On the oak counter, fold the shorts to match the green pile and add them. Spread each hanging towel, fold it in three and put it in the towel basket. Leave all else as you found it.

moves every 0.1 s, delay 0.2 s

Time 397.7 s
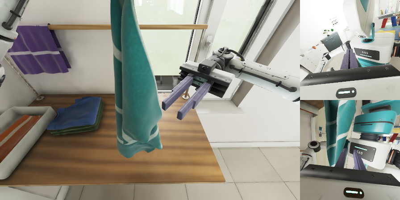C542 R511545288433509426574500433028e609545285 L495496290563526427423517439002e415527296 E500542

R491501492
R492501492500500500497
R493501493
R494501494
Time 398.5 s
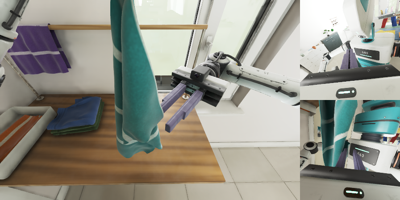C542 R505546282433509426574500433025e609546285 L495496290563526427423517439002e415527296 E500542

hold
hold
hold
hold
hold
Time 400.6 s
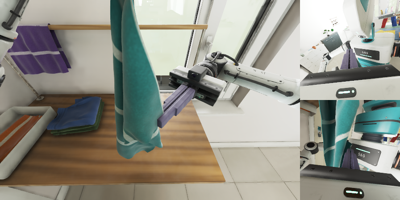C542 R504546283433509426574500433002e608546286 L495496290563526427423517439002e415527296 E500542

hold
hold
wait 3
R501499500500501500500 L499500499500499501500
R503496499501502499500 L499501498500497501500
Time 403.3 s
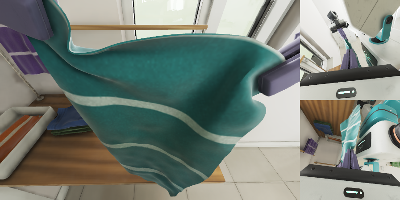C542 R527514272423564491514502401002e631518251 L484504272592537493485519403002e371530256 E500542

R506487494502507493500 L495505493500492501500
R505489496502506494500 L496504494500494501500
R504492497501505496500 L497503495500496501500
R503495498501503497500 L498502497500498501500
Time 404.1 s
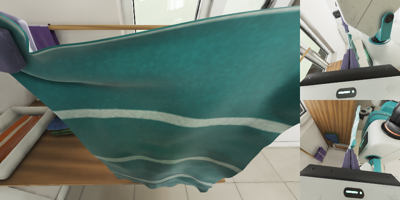C542 R531507269433574505500506400002e628509251 L482507268592539506498519402002e367530246 E500542

hold
hold
hold
hold
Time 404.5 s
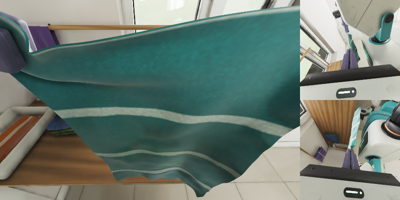C542 R531507269433574505500506400002e628509251 L482507268592539506498519402002e367530246 E500542

hold
hold
hold
hold
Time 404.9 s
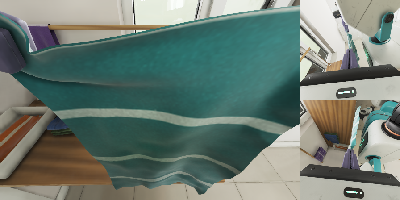C542 R531507269433574505500506400002e628509251 L482507268592539506498519402002e367530246 E500542

hold
hold
hold
hold
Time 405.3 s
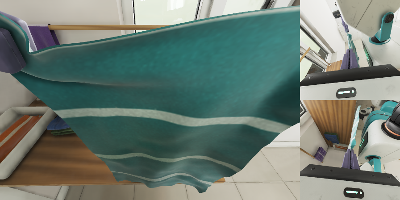C542 R531507269433574505500506400002e628509251 L482507268592539506498519402002e367530246 E500542

hold
hold
hold
hold
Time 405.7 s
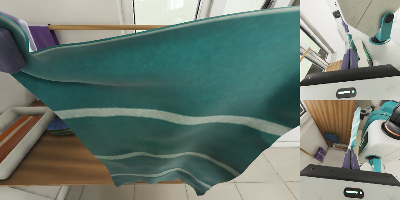C542 R531507269433574505500506400002e628509251 L482507268592539506498519402002e367530246 E500542

hold
hold
hold
hold
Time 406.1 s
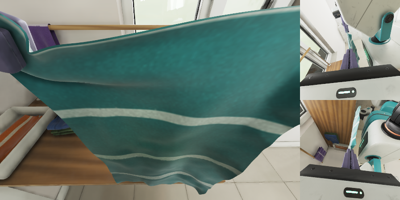C542 R531507269433574505500506400002e628509251 L482507268592539506498519402002e367530246 E500542

hold
hold
hold
hold
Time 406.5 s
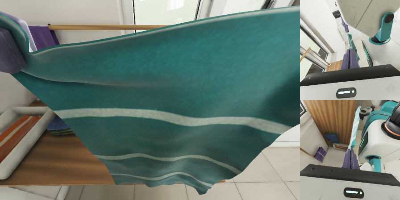C542 R531507269433574505500506400002e628509251 L482507268592539506498519402002e367530246 E500542

hold
hold
hold
hold
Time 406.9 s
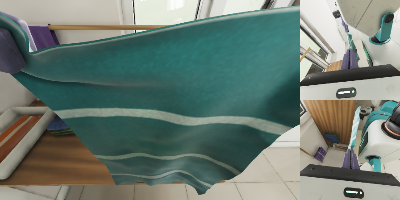C542 R531507269433574505500506400002e628509251 L482507268592539506498519402002e367530246 E500542

hold
R501503500 L499503500499499501500
R501507501499500500500 L499507500498499502500
R500512502 L499513501497499502500
R500517502499499499500 L499518502497499503500
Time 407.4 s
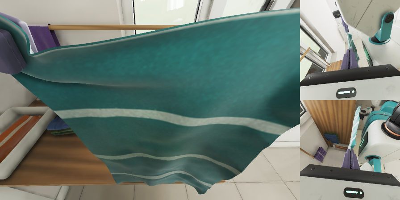C542 R531508269434575505500506400002e628509251 L482508268591540506499518402002e367531246 E500542

R500521502498499499500e505508495 L499521502496498504500
R501523502498499499500 L500524503495497505500
R501523502499500499500 L500524504495498504500
R500523505499500498500 L499524504495498504500
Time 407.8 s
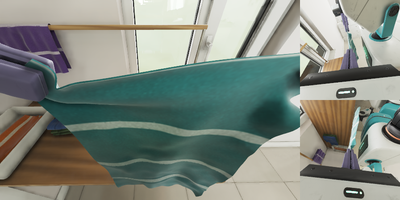C542 R530517269435576502501503400002e630513249 L482517269589545506501512401002e366532243 E500542

R500523509499500498500 L499523508495497503500
R500523514499500498500 L499523514494496503500
R500523522499501497500 L499523522493496502500
R500524529500501496500 L499524529493495501500
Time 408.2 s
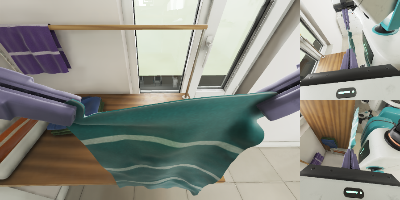C542 R530526272437577501501502400002e631516250 L482526272587548506504505400002e366534242 E500542

R500525534500501495500 L498525535492494501500e501503506
R500525536501502495500 L498525537492494501500e502503510
R500525537502502496500 L499524537493493501500
R500525535501502496500 L499525535493492501500
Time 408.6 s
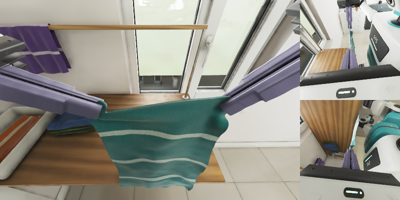C542 R530537285442581501500501400002e629517257 L481536285586550506511493401002e366536245 E500542

R500524533501502496500e493499512 L499524533492492501500
R500524531502502496500 L499524532492491501500
R500525531502502496500 L499524531493490502500
R500525531502502496500 L499525531492490502500
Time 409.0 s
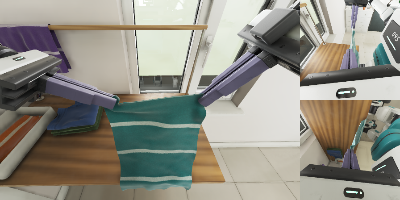C542 R530547300447585504497503400002e626517263 L481547300585552509522481404002e368539251 E500542

R500525531502502496500 L499525532492490502500
R500525531502503497500 L499524531492489502500
R500524531502503497500 L499524530492488501500
R500524530502502496500 L499524530492488501500
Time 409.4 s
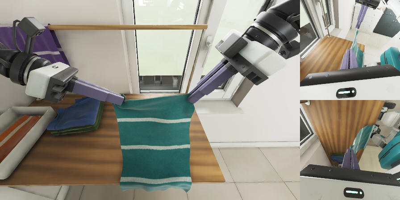C542 R530558314452588507495505400002e621519269 L481558314582556515536470412002e371541257 E500542

R499524530502502496500 L499524530492489501500
R500524529502502496500e489501513 L499524530493489501500e507501512
R500523528502502496500 L499523529495490501500
R500522528503502497500 L499522528496490501500
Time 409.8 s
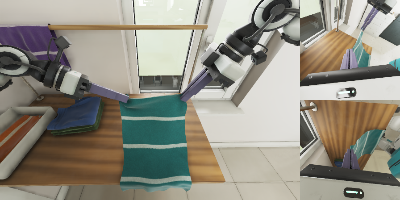C542 R530571329459590510492508401002e616521276 L481571329577559522552459425002e374543263 E500542

R500523528503501497500 L499523527496490501500
R500523528503501496500 L500523527498490501500
R499523527503501495500 L500523527500490502500
R499523527503501496500 L499523526500490503500
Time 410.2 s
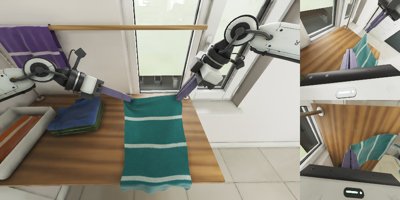C542 R529580340463592513491511401002e610524283 L480580339574562528562456435002e378546269 E500542

R500523526503501496500 L499522526500489504500
R500522525503501496500 L500522526501489504500
R499521525504501496500 L499521525502490504500
R500520524504501496500 L498520524502491504500
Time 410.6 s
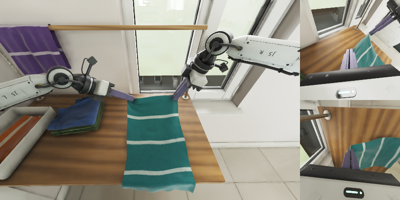C542 R529592354470594518491516402002e603527289 L480591353564565540575460447002e382547274 E500542

R500518522503501496500 L499518521502492503500
R500517520502501496500e484503509 L500517520502492502500e509501510
R500516519503501496500 L499516519502493501500e510504509
R500514519503501497500 L499514518501494501500e510507508
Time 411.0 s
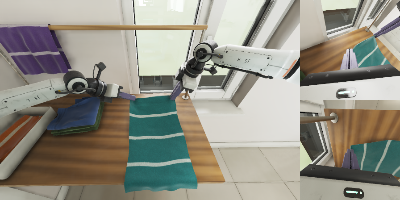C542 R529600363476595521491520402002e595530293 L480600363555567550582465456002e387549279 E500542

R499514518502501497500 L500514518501494501500e510506508
R500514518502501496500 L500514519501494501500
R500513517503501496500 L499513517501495500500
R500512516503501496500 L499512515501496500500
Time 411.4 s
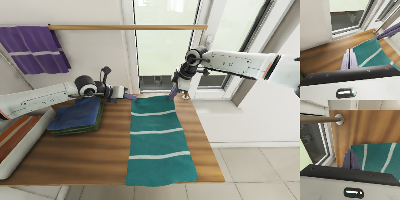C542 R529606371481595524491523403002e588532297 L480605370550567555586466462002e392551283 E500542

R500511514502501497500 L500511514501496500500
R500509512502500497500 L500509512501496500500
R500506508 L499506508501497500500
R500504505501501499500 L499503505
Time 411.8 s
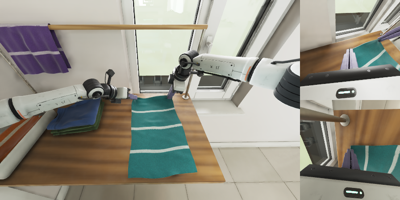C542 R529611377486595527491526404002e581535299 L480611377547566559588466467002e396554285 E500542

L500501503
hold
hold
hold
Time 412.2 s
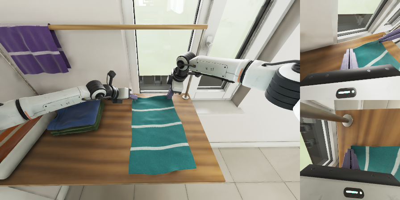C542 R529612379488595529491528404002e580536300 L480612379546566560589467469002e397555285 E500542

R500500500500500500510 L500500500500499500510
R500500501500500500506 L499500500501499500507
R500500501501500500511 L498500500501500501514
R500500502501500499500 L497500501
R501499504502500499508 L496499501501499502513
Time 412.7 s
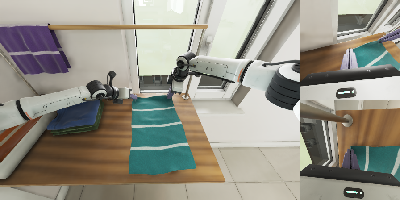C542 R529612380488595529491528404012e580536300 L479612379545565561589467469003e396555285 E500542

R500499504 L495499501
R500499504503500500500 L495499501501499502500
R500499505504500500500 L494499501501499502500
R501499506504501499500 L494499500501499502500
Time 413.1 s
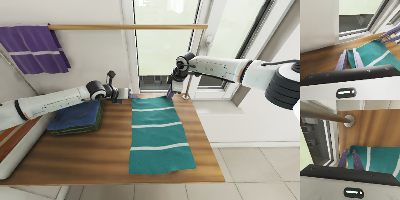C542 R529612381489594532491531405020e580536300 L477612379543566562590470470024e396555285 E500542

R500499507505501499500 L494498501501499502500
R500499507506500500500 L494498501501499502500
R501498507507500500500 L494498501500499502500
R500497506506500500503 L494498500500499503500
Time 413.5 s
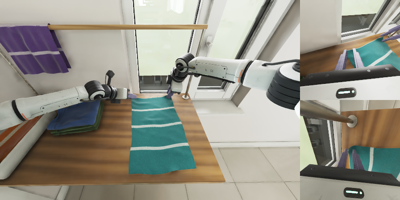C542 R529612384490591539491539408020e581535299 L475611379540566564592474471024e395555284 E500542

R499495504504500500500 L493497500500499504500
R500493504503500500505 L492496500500500504503
R501492503503501499500 L492495500500501504500
R500491502503501499506 L492494499499501505504
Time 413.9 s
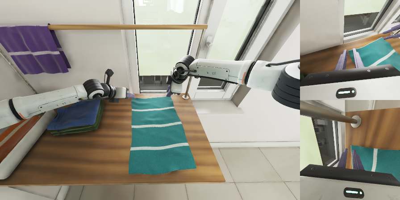C542 R529610386490588545491545411020e583534299 L472610380536568564593478472024e394553284 E500542

R500492502502500500500 L494494500499501504500
R500494502 L496496500499501503500
R500497501501500500500
hold
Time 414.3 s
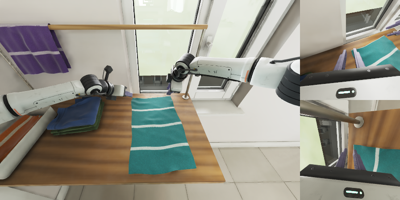C542 R529606387490587549490548413026e583532298 L469607379533570563594483470028e394550285 E500542

hold
hold
R500497497499500501503 L501497498500501501500
R500494493498500501504 L501494496500504503503
